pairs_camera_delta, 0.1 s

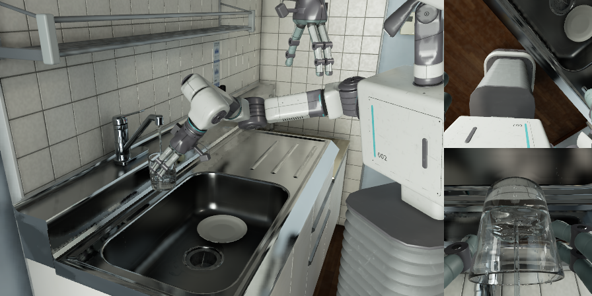R -161 52 1052, -57 66 49, -37 33 -87, 67, tips 0 -45 145, 12 38 146, -12 40 146. L 192 -192 855, 0 94 35, -34 -33 88, 126, tips 0 75 145, 12 -74 147, -12 -74 147. Camera 759, 0 -94 -35

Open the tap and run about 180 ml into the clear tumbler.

R: position x=+0 y=-1 z=+0 grip=-15 thumb thumb_x=+0 thumb_y=+28 thumb_z=-5 index index_x=+0 index_y=-20 index_z=-3 middle middle_x=+0 middle_y=-23 middle_z=-4 | L: position x=+0 y=+0 z=+0 rotation rx=+0.0 ry=+0.0 rz=+0.1
